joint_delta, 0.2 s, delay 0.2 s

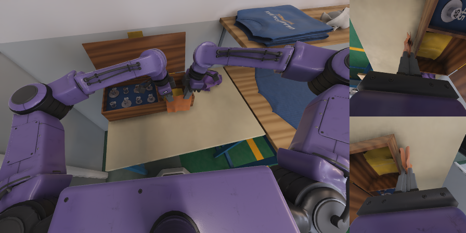R joints 118 39 62 103 -38 -78 -22, 488 -100 154, -4 24 -97, -99 -12 1, 4. L joints 93 25 92 97 -56 -94 18, 479 -20 154, 3 -24 -97, 99 12 0, 5. Torso joints 700. Base. Head -6 60. Camera 116 -6 608, 49 -5 -87, -10 -100 0

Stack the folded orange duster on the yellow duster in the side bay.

R468457506413513493462496 L480480511425495488448495 B500500500
